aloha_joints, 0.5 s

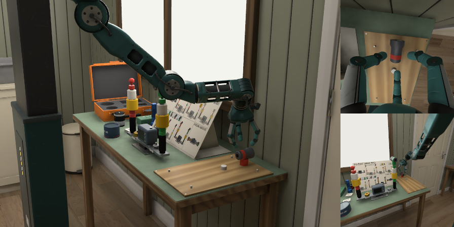R joints 19 41 51 42 -83 90, 626 -104 100, 14 -1 -99, -39 -92 -5, 55, tips 0 -36 152, 31 18 152, -31 18 152. Torso joints 697. Base. Camera -346 -1297 635, 46 85 -27, 88 -48 0
[0.331, 0.716, 0.894, 0.741, -1.448, 1.568, 0.37, 0.000, -0.036, 0.152, 0.031, 0.018, 0.152, -0.031, 0.018, 0.152, 0.697, 0.000, 0.000, 0.000]

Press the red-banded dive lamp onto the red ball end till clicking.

[0.333, 0.759, 0.660, 0.776, -1.316, 1.438, 0.38, 0.000, -0.036, 0.153, 0.031, 0.018, 0.153, -0.031, 0.018, 0.152, 0.697, 0.000, 0.000, 0.000]
